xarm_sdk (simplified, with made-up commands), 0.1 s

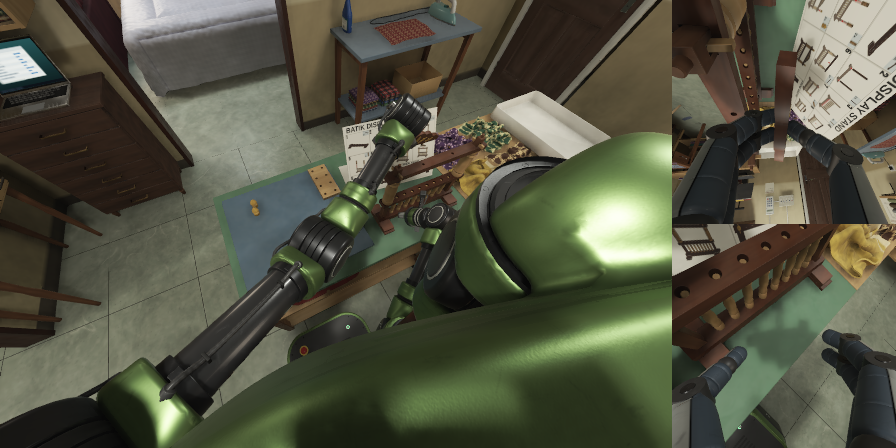R 338 -492 139, 28 -55 -79, -64 -72 27, 83, tips 0 -50 145, 12 50 147, -12 50 147. L 518 -480 348, 11 -50 -86, 99 -1 13, 6, tips 0 10 143, 12 -13 147, -12 -13 146. Base. Head -26 61. Camera 92 -32 853, 43 -21 -88, -43 -90 0
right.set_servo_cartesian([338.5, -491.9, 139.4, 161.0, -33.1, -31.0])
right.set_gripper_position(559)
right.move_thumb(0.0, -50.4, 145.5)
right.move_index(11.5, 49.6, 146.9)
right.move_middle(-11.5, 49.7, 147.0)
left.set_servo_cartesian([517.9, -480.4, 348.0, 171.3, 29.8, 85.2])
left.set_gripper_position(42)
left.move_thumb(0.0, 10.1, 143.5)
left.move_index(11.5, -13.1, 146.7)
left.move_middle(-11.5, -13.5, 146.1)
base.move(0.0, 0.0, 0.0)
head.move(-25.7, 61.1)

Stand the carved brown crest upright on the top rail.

right.set_servo_cartesian([338.6, -491.6, 139.4, 161.0, -33.1, -31.0])
right.set_gripper_position(561)
right.move_thumb(0.0, -50.8, 145.8)
right.move_index(11.5, 49.8, 146.9)
right.move_middle(-11.5, 50.0, 147.0)
left.set_servo_cartesian([480.0, -525.8, 351.7, 181.8, 38.5, 89.3])
left.set_gripper_position(0)
left.move_thumb(0.0, -20.3, 123.9)
left.move_index(11.5, 15.3, 132.4)
left.move_middle(-11.5, 12.2, 132.9)
base.move(0.1, 0.0, 0.0)
head.move(-25.6, 61.1)
